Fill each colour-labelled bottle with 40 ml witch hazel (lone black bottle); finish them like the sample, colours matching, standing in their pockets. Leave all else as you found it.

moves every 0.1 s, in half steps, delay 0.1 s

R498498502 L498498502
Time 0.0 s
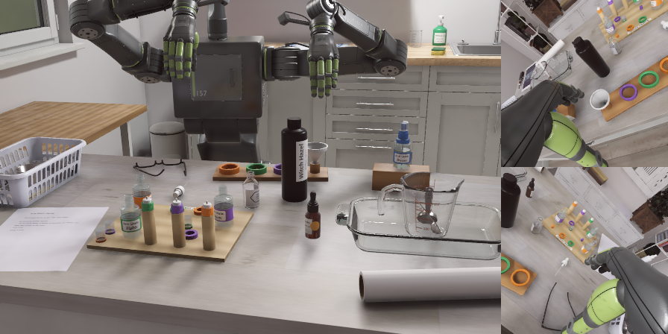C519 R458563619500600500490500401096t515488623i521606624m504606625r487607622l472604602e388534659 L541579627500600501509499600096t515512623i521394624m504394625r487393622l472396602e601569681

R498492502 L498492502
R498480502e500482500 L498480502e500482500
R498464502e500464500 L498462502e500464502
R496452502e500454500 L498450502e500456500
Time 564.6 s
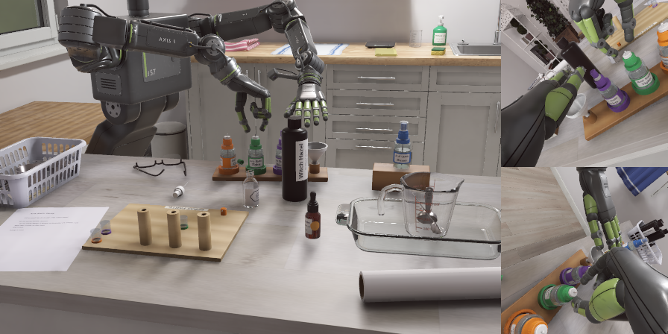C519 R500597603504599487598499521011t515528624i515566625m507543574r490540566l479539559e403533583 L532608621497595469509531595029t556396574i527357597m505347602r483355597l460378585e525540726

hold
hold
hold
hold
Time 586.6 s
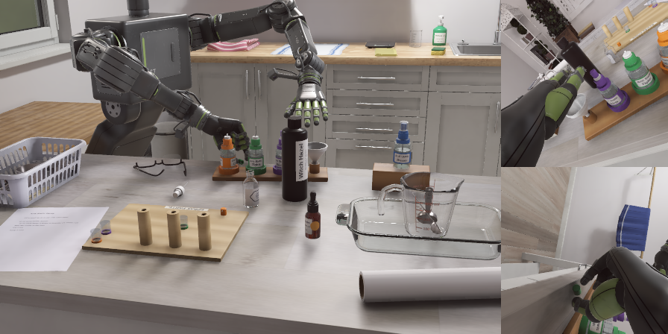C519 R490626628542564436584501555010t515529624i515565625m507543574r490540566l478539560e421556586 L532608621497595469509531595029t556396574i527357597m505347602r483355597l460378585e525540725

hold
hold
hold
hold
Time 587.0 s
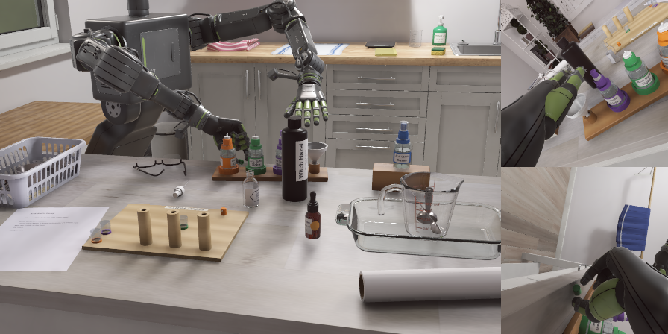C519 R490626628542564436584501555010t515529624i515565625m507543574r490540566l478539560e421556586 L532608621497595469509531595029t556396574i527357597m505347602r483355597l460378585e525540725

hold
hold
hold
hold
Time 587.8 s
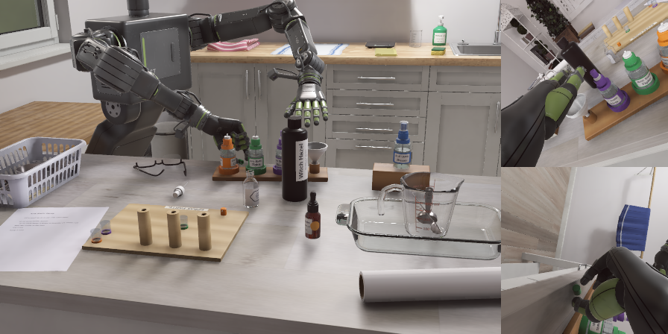C519 R490626628542564436584501555010t515529624i515565625m507543574r490540566l478539560e421556586 L532608621497595469509531595029t556396574i527357597m505347602r483355597l460378585e525540725

hold
hold
hold
hold
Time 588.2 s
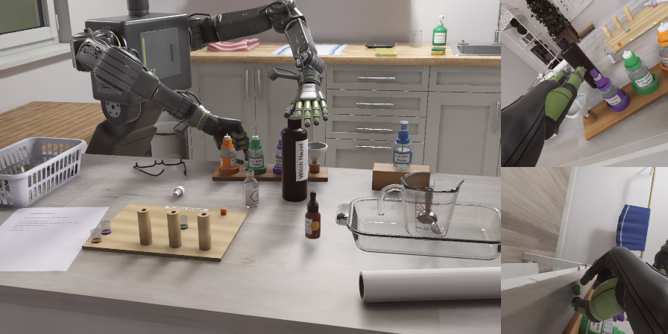C519 R490626628542564436584501555010t515529624i515565625m507543574r490540566l478539560e421556586 L532608621497595469509531595029t556396574i527357597m505347602r483355597l460378585e525540725

hold
hold
hold
hold
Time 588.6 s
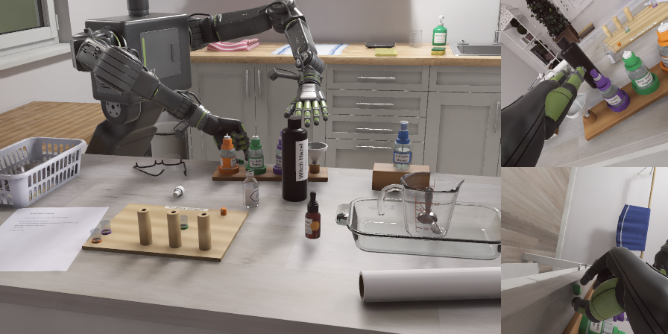C519 R490626628542564436584501555010t515529624i515565625m507543574r490540566l478539560e421556586 L532608621497595469509531595029t556396574i527357597m505347602r483355597l460378585e525540725

hold
hold
hold
hold
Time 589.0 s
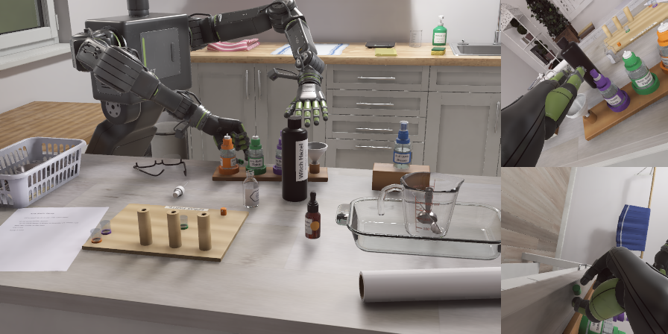C519 R490626628542564436584501555010t515529624i515565625m507543574r490540566l478539560e421556586 L532608621497595469509531595029t556396574i527357597m505347602r483355597l460378585e525540725

hold
hold
hold
hold
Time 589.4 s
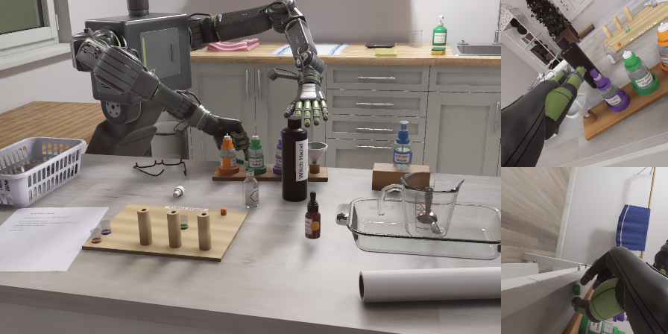C519 R490626628542564436584501555010t515529624i515565625m507543574r490540566l478539560e421556586 L532608621497595469509531595029t556396574i527357597m505347602r483355597l460378585e525540725

hold
hold
hold
hold
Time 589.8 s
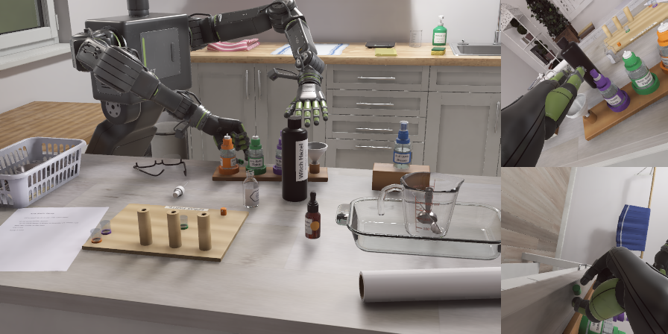C519 R490626628542564436584501555010t515529624i515565625m507543574r490540566l478539560e421556586 L532608621497595469509531595029t556396574i527357597m505347602r483355597l460378585e525540725

hold
hold
hold
hold
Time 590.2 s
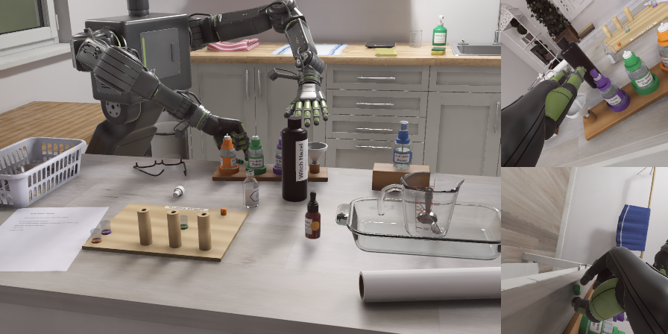C519 R490626628542564436584501555010t515529624i515565625m507543574r490540566l478539560e421556586 L532608621497595469509531595029t556396574i527357597m505347602r483355597l460378585e525540725

hold
hold
hold
R498500502
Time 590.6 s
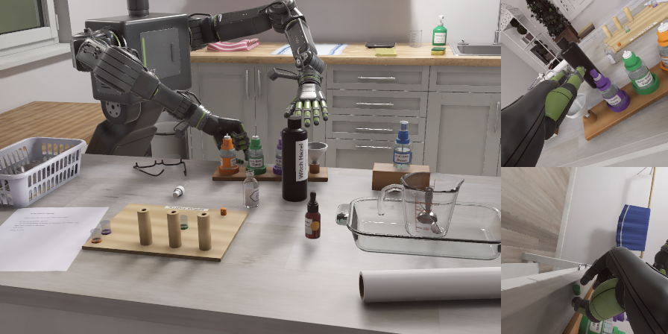C519 R490626628542564436584501555010t515529624i515565625m507543574r490540566l478539560e421556586 L532608621497595469509531595029t556396574i527357597m505347602r483355597l460378585e525540725

R498502502
R498504502e492520497
R498506500e490524497
R498506500e494514497
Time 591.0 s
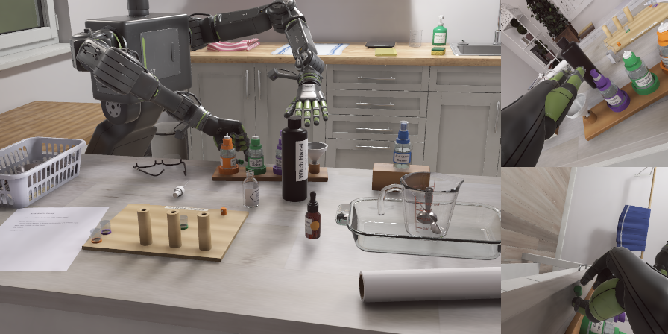C519 R490627629542564436583501555010t515529624i515565625m507543574r490540566l478539560e421558586 L532608621497595469509531595029t556396574i527357597m505347602r483355597l460378585e525540725

R498498500e500498500
hold
hold
hold
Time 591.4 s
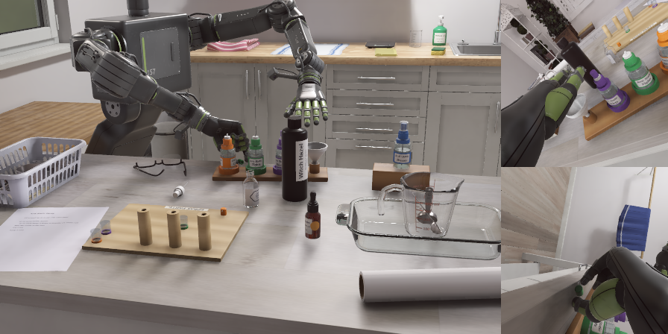C519 R490627628542564436584500555010t515529624i515565625m507543574r490540566l478539560e420559586 L532608621497595469509531595029t556396574i527357597m505347602r483355597l460378585e525540725

hold
hold
Ri500499500
hold
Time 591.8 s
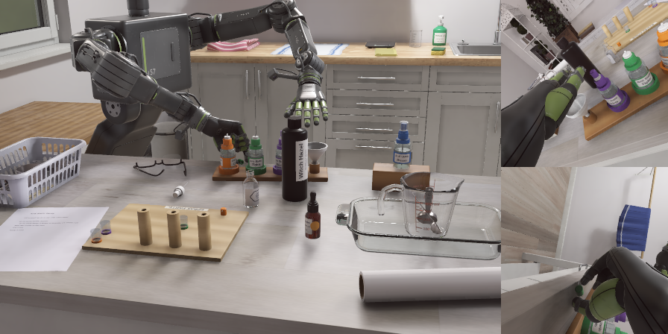C519 R490627628542564436584501555010t515529624i515565625m507543574r490540566l478539560e420559586 L532608621497595469509531595029t556396574i527357597m505347602r483355597l460378585e525540725

Rt501500500
Rt501502500i500498500
Rt501505500i501494500
hold
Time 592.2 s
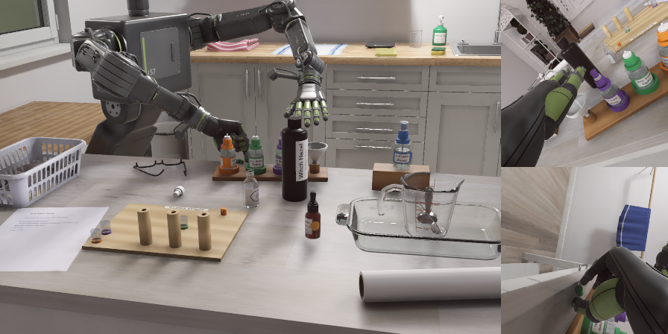C519 R490627628542564436584501555010t515529624i515565626m507543574r490540566l478539560e420559586 L532608621497595469509531595029t556396574i527357597m505347602r483355597l460378585e525540725

R500498500t500505500i501493500
Rt500505500i501493500
R498498500t500505500i501493500
Rt500501500i500496499
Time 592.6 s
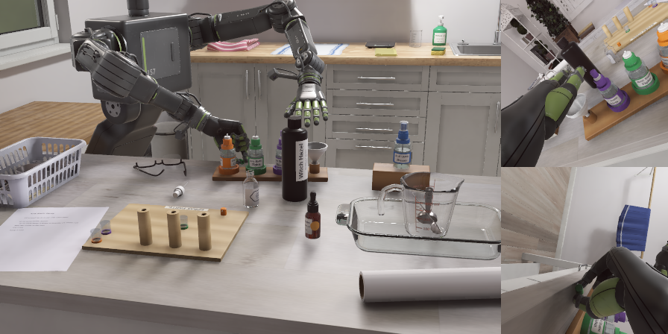C519 R490627629542564436583500555002t515534625i516560626m507543574r490540566l478539560e420559586 L532608621497595469509531595029t556396574i527357597m505347602r483355597l460378585e525540725

Rt500505498i501492497m500500499r500500499l501500498
Ri501494497m500500497r500500497
Rt501508498i501493498l501500497
Rm500500497r500500497
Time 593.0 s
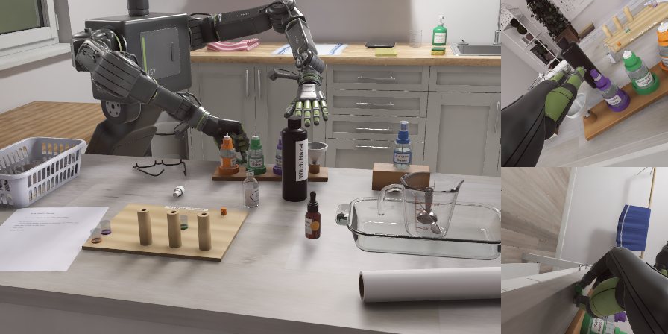C519 R490627628542564436584501555001t515534625i516557626m507543573r490540565l479539558e420559586 L532608621497595469509531595029t556396574i527357597m505347602r483355597l460378585e525540725

Rm500500497r500501498l500501498
hold
hold
hold
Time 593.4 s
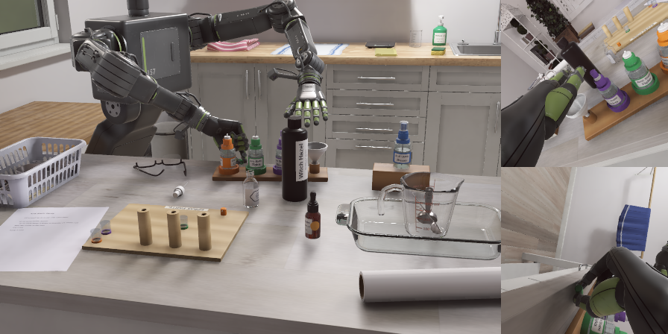C519 R490627628542564436584501555001t515535625i516557626m507543569r490541562l479540556e420559586 L532608621497595469509531595029t556396574i527357597m505347602r483355597l460378585e525540725

hold
hold
hold
hold
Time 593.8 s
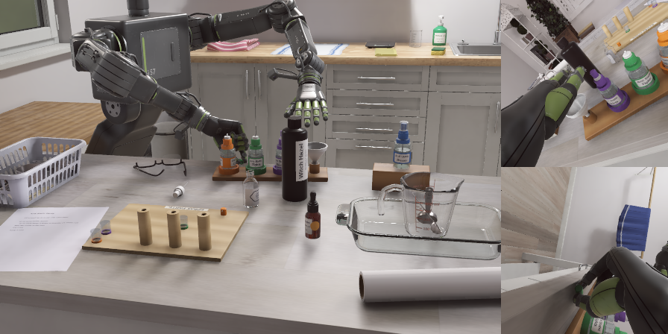C519 R490627628542564436584501555001t515535625i516557626m507543569r490541562l479540556e420559586 L532608621497595469509531595029t556396574i527357597m505347602r483355597l460378585e525540725

hold
hold
hold
hold
